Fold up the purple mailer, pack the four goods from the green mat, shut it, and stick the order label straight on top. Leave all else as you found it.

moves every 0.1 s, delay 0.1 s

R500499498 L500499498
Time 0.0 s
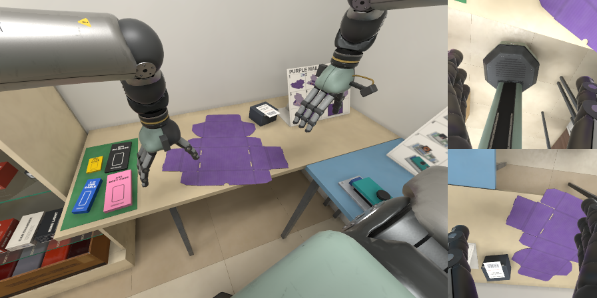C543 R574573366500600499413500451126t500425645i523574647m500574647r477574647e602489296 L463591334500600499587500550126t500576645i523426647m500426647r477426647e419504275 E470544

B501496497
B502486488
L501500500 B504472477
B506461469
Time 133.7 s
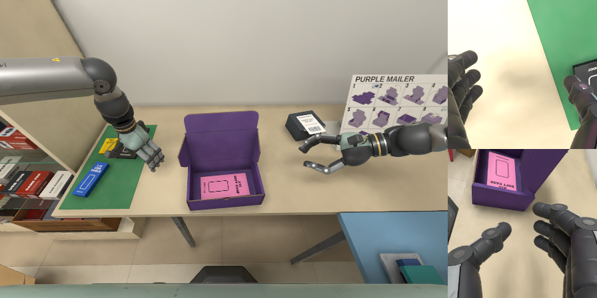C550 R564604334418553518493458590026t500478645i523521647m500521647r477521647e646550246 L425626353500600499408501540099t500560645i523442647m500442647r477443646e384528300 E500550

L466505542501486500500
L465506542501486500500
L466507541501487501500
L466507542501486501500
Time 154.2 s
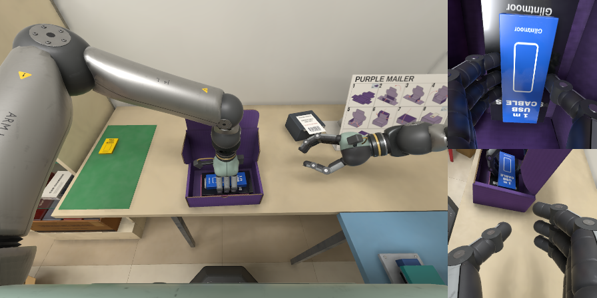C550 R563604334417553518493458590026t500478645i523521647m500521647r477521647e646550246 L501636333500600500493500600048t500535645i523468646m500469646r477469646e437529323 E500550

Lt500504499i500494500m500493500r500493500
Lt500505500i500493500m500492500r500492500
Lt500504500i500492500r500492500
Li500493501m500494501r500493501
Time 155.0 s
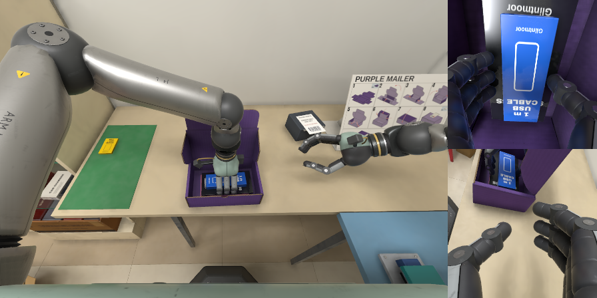C550 R563604334417553518493458591026t500478645i523521647m500521647r477521647e646550246 L502633332500600500493500600063t500539645i523458647m500459647r477459647e437527322 E500550

L495464486i500501500m500501500r500501500
L491471471
L484482463500498500500
L476490464499494500500e479491494
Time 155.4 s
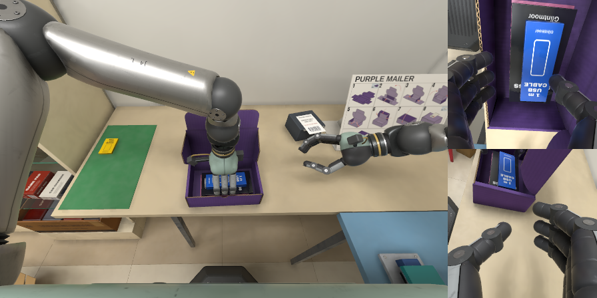C550 R563604334417553518493458590026t500478645i523521647m500521647r477521647e646550246 L498621322500600501492499600065t500542645i523459647m500459647r477459647e430520320 E500550

L466494472499487500500
L457497484500480500500
L449499492500476500500
L446499497499475500500
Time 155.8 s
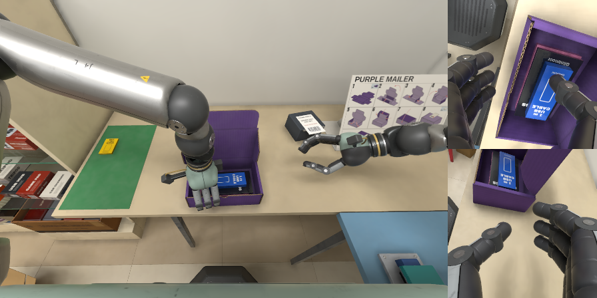C550 R563605334417553518493458590026t500478645i523521647m500521647r477521647e646550246 L480620314500600501465499594064t500542645i523459647m500459647r477459647e413520315 E500550

L447500501499475500500e449504477
L449501505500477500500e456497473
L452501510500479500500e462495472
L452501516500480501500e464502474
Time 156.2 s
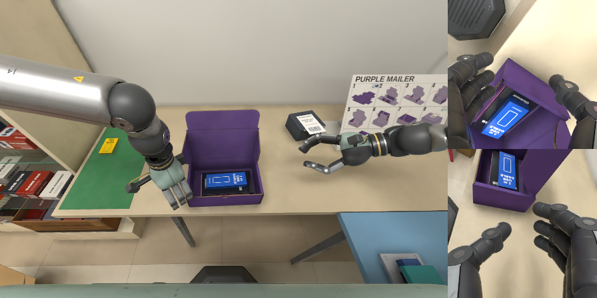C550 R564604334417553518493458590026t500478645i523521647m500521647r477521647e646550246 L458620317500600500435500576064t500542645i523459647m500459647r477459647e392519304 E500550

L454503521500483501500e470509478
L455505527500485500500e474510480
L457505531500486500500
L459505532501487500500
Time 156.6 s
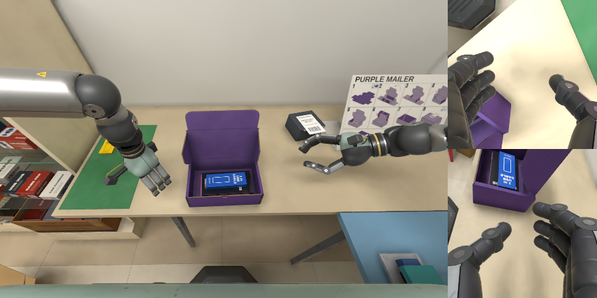C550 R564604334418553518493458590026t500478645i523521647m500521647r477521647e646550246 L439622328500600499418501558064t500542645i523459647m500459647r477459647e380524294 E500550

L460505533501488501500
L458505534500488501500
L459505534500488500500
L460505533501488500500e500504501
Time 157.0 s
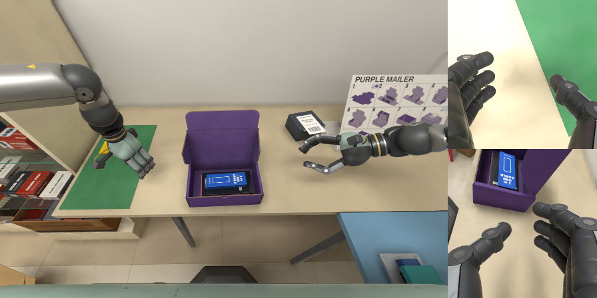C550 R564604334418553518493458590026t500478645i523521647m500521647r477521647e646550246 L421625343500600499409501542064t500542645i523459647m500459647r477459647e376528292 E500550

L459505533501487501500e502507505
L459504534501487501500e504508508
L459505534501488500500
L459505534501488500500
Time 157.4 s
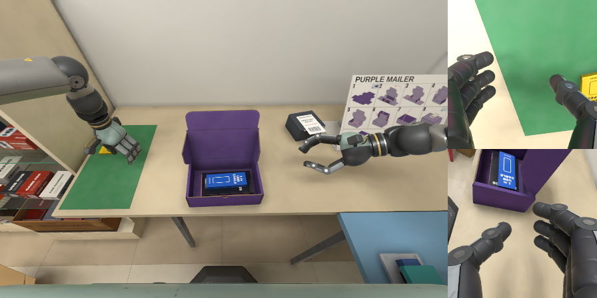C550 R564604334418554518493458590026t500478645i523521647m500521647r477521647e646550246 L401628360501600499402501521064t500542645i523459647m500459647r477459647e377531294 E500550

L460506533501488501500
L460505534501487501500
L461505533501488500500
L463505530501489500500
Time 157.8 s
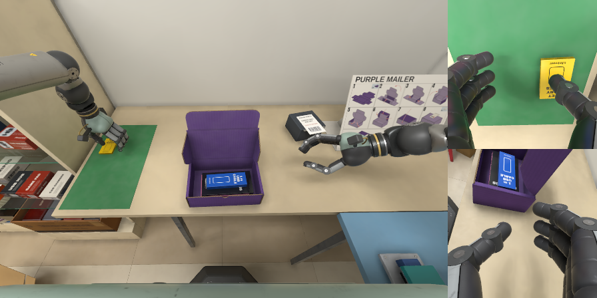C550 R564604334418554518493458590026t500478645i523521647m500521647r477521647e646550246 L386630373501600500400501505064t500542645i523459647m500459647r477459647e385535303 E500550

L468504526500490501500
L483501514
L496499504501499501500
hold
